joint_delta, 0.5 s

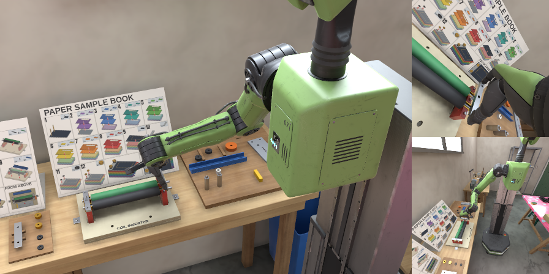R joints -13 40 105 -107 89, 285 -472 110, -26 -5 -96, 1 -100 5, 60, tips 15 -4 125, 15 97 126, 6 45 63, -11 43 56. Torso joints 866. Base. Camera 479 632 1052, -24 -78 -58, -95 31 -1

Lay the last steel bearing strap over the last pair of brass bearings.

R504495490508491485t500509501i500494501m500499501r500500500 B500500500
